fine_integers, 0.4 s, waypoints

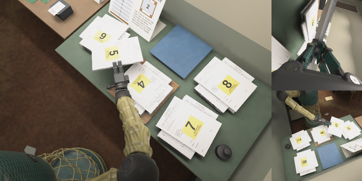R 843 -65 182, 70 68 -19, 14 13 98, 11. Base. Camera 493 -494 1160, 26 24 -93, 54 -84 -7
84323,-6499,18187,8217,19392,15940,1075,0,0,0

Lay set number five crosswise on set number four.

84158,-21931,18539,4091,22260,18104,0,6,0,2
